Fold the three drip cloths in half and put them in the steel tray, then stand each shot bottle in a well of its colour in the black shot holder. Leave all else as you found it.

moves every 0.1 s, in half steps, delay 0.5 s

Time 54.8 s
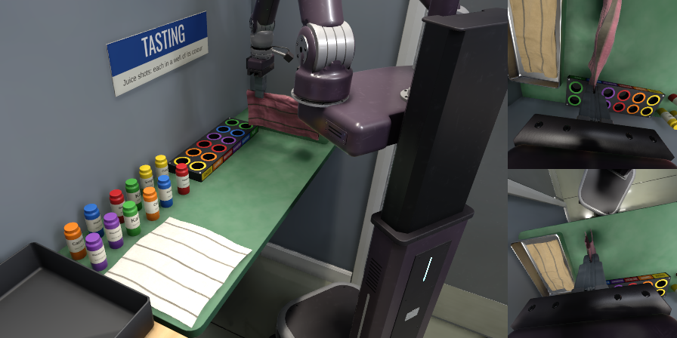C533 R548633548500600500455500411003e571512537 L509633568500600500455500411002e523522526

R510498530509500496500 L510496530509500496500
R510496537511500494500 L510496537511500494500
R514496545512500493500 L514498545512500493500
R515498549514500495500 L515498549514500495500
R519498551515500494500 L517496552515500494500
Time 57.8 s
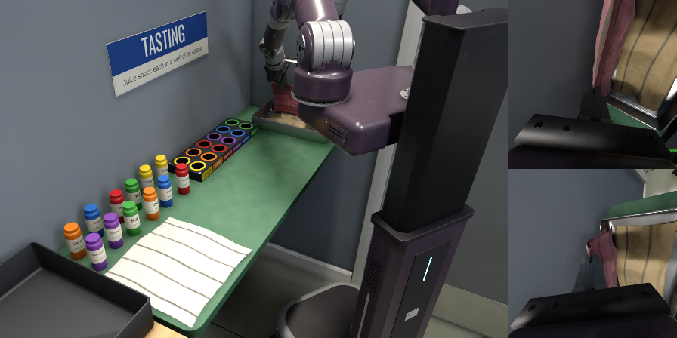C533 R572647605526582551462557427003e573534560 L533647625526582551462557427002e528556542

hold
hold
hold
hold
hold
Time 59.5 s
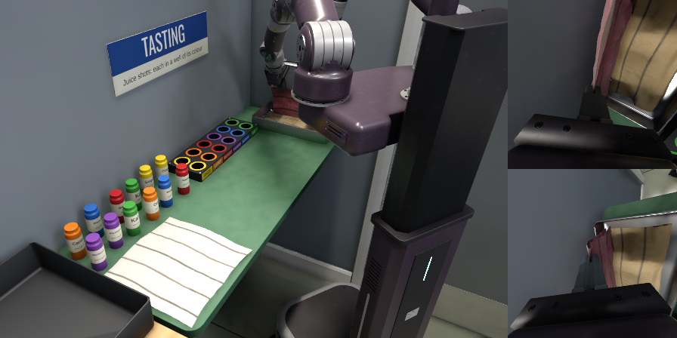C533 R571650603526583550462556426003e572536559 L532650623525583550462556426002e528557541

R490520477494500505500 L490520477492500503500
R492520479492500503500 L492518479494500502500
R493520478494500502500 L492518479495500504500
R492520476495500504500 L490520477494500505500
R490518477494500505500 L490518477494500505500
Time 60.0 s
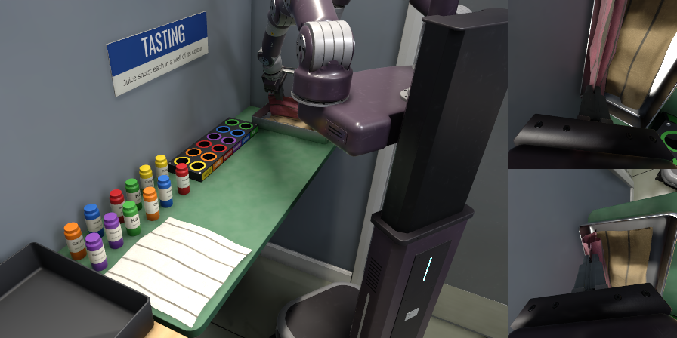C533 R568656598523586545461551423003e570540559 L529655618523586545461551423002e527559541

R492518479492500503500 L489518478495500504500
R492518479494500502500 L490518477495500504500
R492520479492500503500 L490520477492500503500
R492520476494500505500 L490518477492500503500
R492518479494500505500 L492518479494500505500
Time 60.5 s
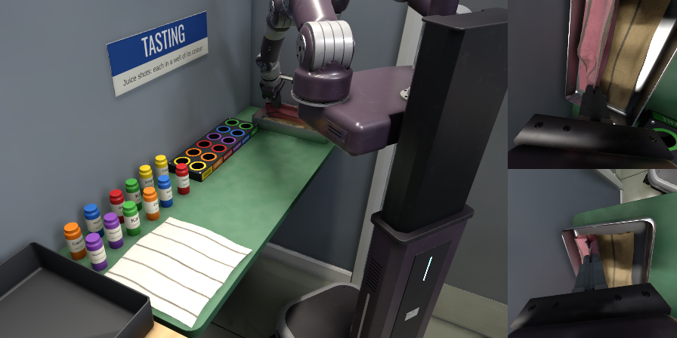C533 R565662592520589540459545421003e568544557 L526662612520590540459544420002e526560542

R493516480492500503500 L493516480494500505500
R494514482492500503500 L492512483494500505500
R495510486494500505500 L495510486492500503500
R498506491495500504500 L496504491
R501502494497500502500 L500502493497500502500
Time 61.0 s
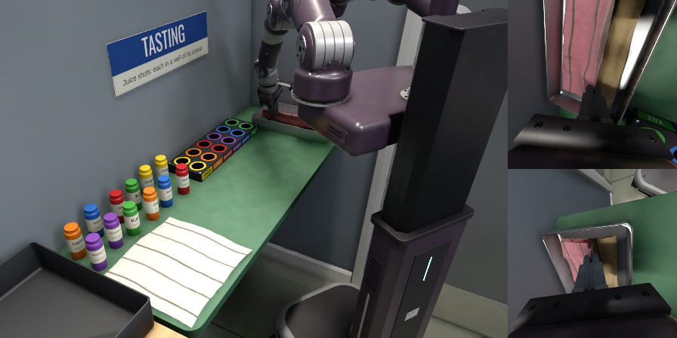C533 R562667587518592534458538418003e566547556 L523667607518592534458538418002e524562542

R501500494 L502500496
hold
L500498497
hold
R502498499500500500516 L499498498500500500517
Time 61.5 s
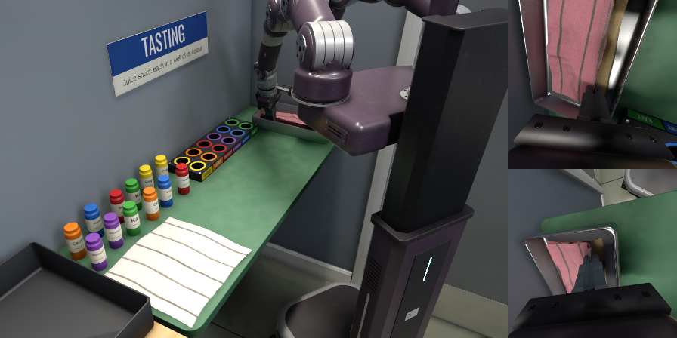C533 R560671583514595529456532416003e565549556 L521671603515595528457532416002e524563543

hold
L502498499
hold
hold
hold
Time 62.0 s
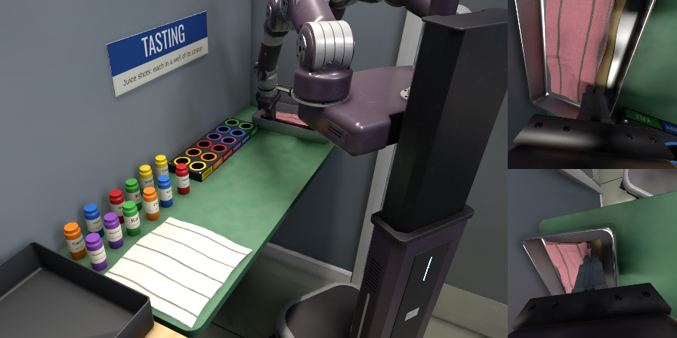C533 R560671583514595528456531416003e565549556 L521671603514595528456531416002e524563543

R500496497 L500494497
R500490497498500501500 L499490496
R501480494 L500482493498500501500
R498474491496500501500 L498474491497500502500
R497468490494500502500 L498464491494500502500
R497462490495500504504 L496460488494500502503
R496458488492500503500 L498458487492500503500
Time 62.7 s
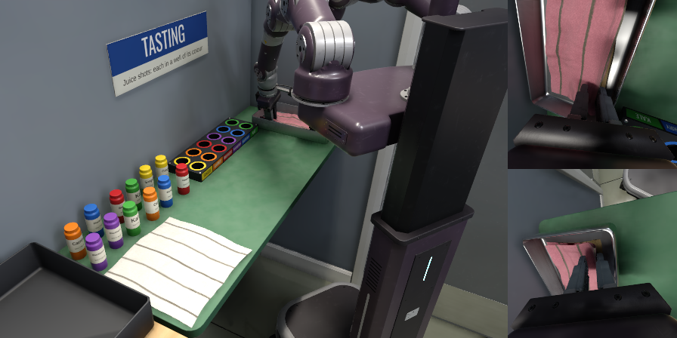C533 R560671583514595528456531416019e565549556 L521671603514595528456531416019e524563543

R496458485492500503509 L498458487492500503508
R496460485492500503500 L498458487492500503500
R496460485491500504504 L496460485491500504504
R497462482491500504500 L495462484489500506500
R494466482491500504505 L493464480489500506505
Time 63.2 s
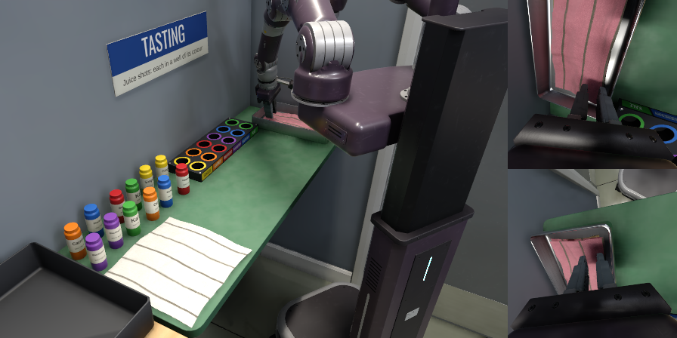C533 R559664581512596524456527414019e566541556 L520664601512596524456527414019e524555543

R493468478489500506500 L490466477489500506500
R490470473489500506505 L488468474489500506505
R487472470488500507500 L487470470489500506500
R486474468488500507503 L486472468488500507504
R487478470489500506500 L487476470488500507500
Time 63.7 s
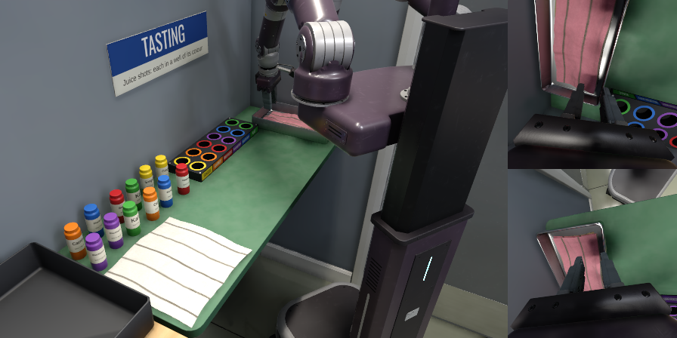C533 R558653577508598516455518413032e568530555 L519653597508598517455519412031e525545542

R488482471490500503500 L488482474489500506500
R492488479492500503500 L492488479492500503500
R495492486495500504500 L495492486496500501500
hold
hold
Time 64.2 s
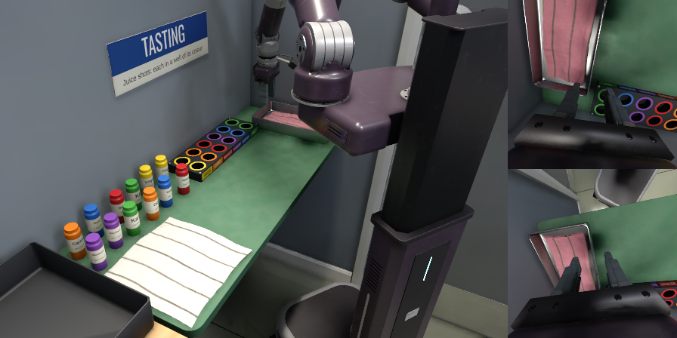C533 R554644570502600506455507411045e570521553 L515645590503600506455507411045e525537539

hold
hold
hold
hold
hold
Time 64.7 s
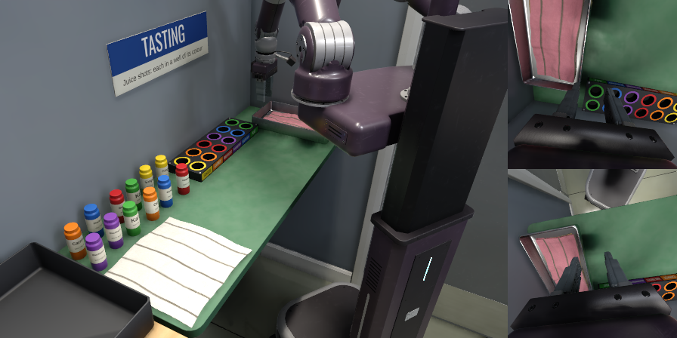C533 R552642565500600500454500411045e571519552 L513642585500600500455501411045e525534538

L503498500 B499501500
B495506500
B490512500
B484518500
L498496491 B479525500
L498496491 B474531500
L498498494500500500500 B470535500
B466539501
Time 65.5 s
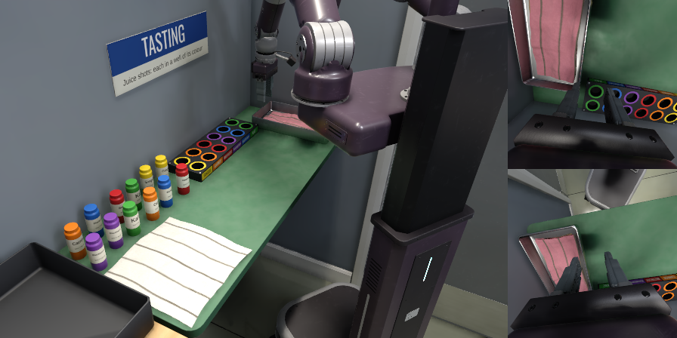C533 R552642565500600500455500411045e570519551 L513642585500600500455500411045e524535537

B463543501
B459547500
B458549500
B456551501
B455552501
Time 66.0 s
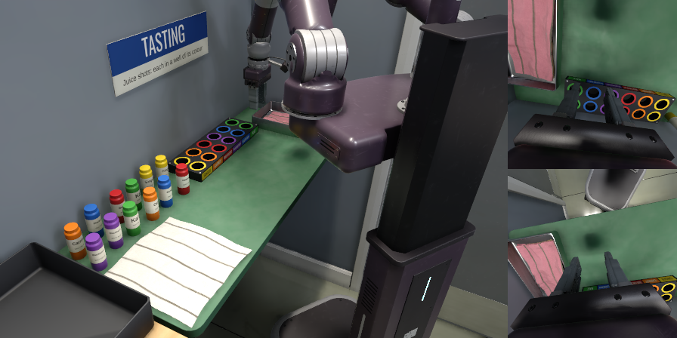C533 R544642546500600500455500411045e563519533 L505642566500600500455500411045e517534519

B455552500
B456552500
B456552500
B457550500
B459547501
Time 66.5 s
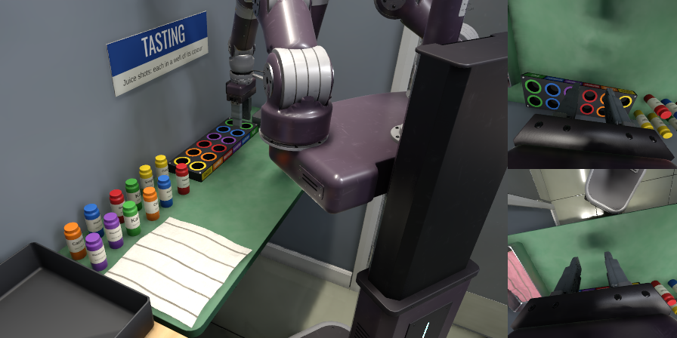C533 R532642514500600500455500411045e550519501 L493642534500600500455500411045e505534487

B463543501
L503498500 B467538500
B471534500
B475529500
B480523500
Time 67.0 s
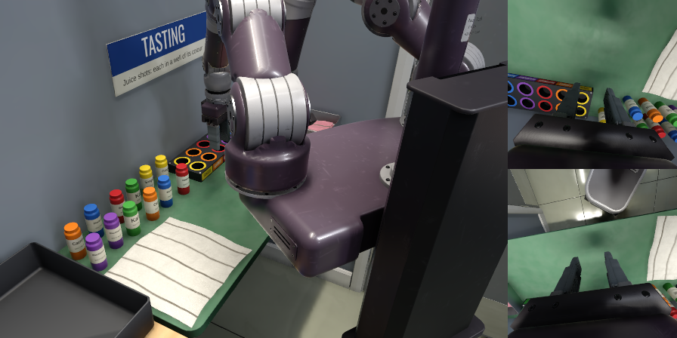C533 R518642480500600500455500411045e537519466 L479642500500600500455500411045e491535452

B485517500
B490512500
hold
hold
hold
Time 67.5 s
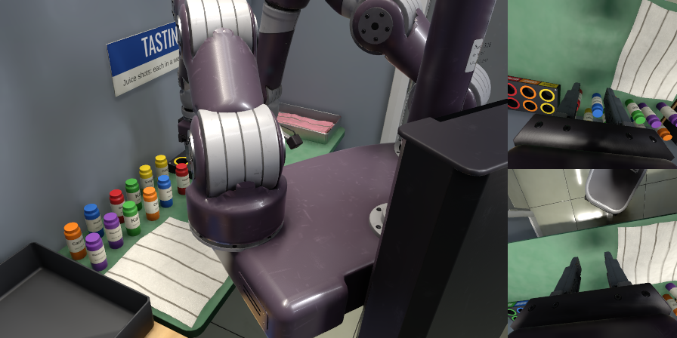C533 R507642454500600500455500411045e527519441 L468642474500600500455500411045e481535427

hold
hold
R501496494500500500500
hold
hold
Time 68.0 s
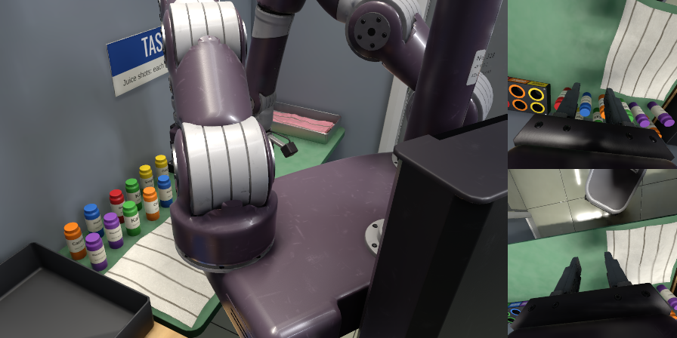C533 R505642447500600500455500411045e524519434 L466642467500600500455500411045e478535421

hold
R498502494 L498502494
R494506485 L495504486
R486512475 L486510475
R479518466 L480518467
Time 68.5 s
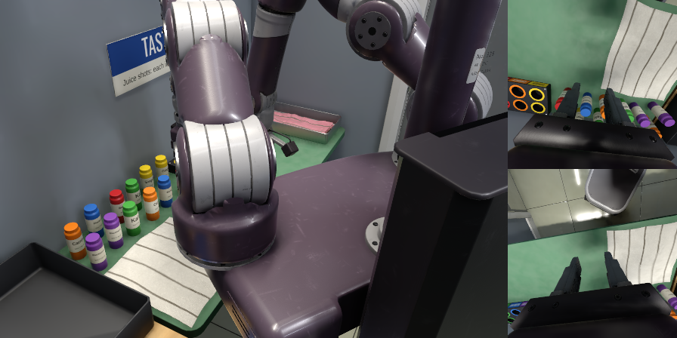C533 R505642448500600500455500411045e524519434 L466642467500600500455500411045e478534421

R473524458 L474524459
R471526454 L472526456
R469526453 L471526454
R470528450 L469526453
R470528450 L471526454
